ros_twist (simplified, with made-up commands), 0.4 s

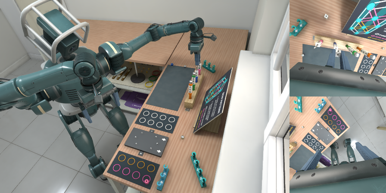R 416 -17 1100, 0 0 -100, 0 -100 0, 110. L 311 597 950, 15 -4 -99, 49 -86 11, 15. Base. Camera 955 -133 1638, -63 35 -69, 59 80 -13

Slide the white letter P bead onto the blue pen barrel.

right_twist: {linear: {x: 0.000, y: 0.000, z: 0.000}, angular: {x: 0.00, y: 0.00, z: 0.00}}
right_gripper: {position: 0.110}
left_twist: {linear: {x: -0.007, y: -0.003, z: -0.015}, angular: {x: 0.00, y: 0.00, z: 0.00}}
left_gripper: {position: 0.000}
cmd_vel: {linear: {x: 0.000, y: 0.000}, angular: {z: 0.000}}
